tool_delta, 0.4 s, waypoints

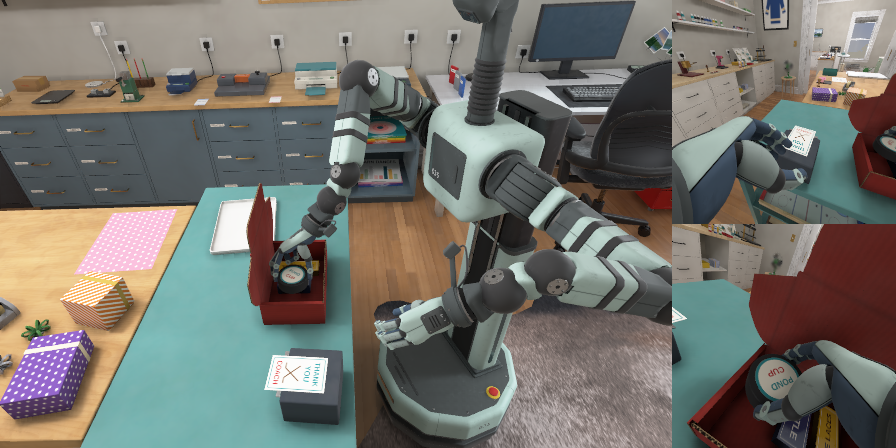R -125 681 696, 1 90 -44, -100 1 0, 66, tips 12 3 105, 20 81 106, 5 81 105, -8 36 47. L 75 578 475, -50 67 55, 74 0 67, 32, tips 12 -17 105, 18 -61 105, 3 -62 105, -10 -62 102. Base. Camera 788, -2 60 80, 100 4 0

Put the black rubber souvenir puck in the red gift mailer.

R480497545500500500485t501517500i499492501m500491500r500500500 L500500500500500500500t500500500i500500501m500500500r500500500 B500500500
